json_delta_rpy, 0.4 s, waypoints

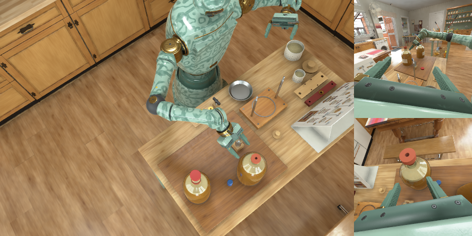R 695 -310 240, 66 17 -73, 18 -98 -6, 68. L 417 178 363, 45 -89 -7, -86 -41 -30, 110. Base. Camera 949 -731 1545, -39 20 -90, 62 78 -9

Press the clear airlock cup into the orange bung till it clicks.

{"right": {"position": {"x": -92.9, "y": 55.0, "z": -105.7}, "rotation": {"roll": -0.7, "pitch": -12.4, "yaw": 20.8}}, "base": {"forward": 0.1, "left": 0.0, "turn_left": 0.0}}
